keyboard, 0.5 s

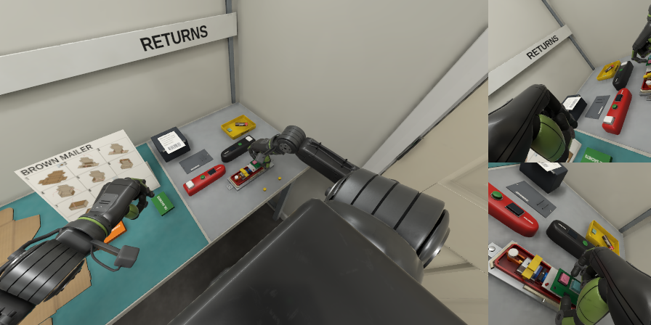R 57 543 430, -1 100 -1, -63 0 78, 22, tips 17 21 107, 17 71 108, 7 45 62, -10 42 56, -22 42 51. L -251 413 215, 6 88 48, -8 48 -87, 0, tips 21 -44 80, 17 -47 124, 6 -44 74, -10 -40 66, -22 -38 60. Base. Head -39 52. Camera 593, 0 78 62, 100 0 0

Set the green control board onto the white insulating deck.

R> a10 f2 x15
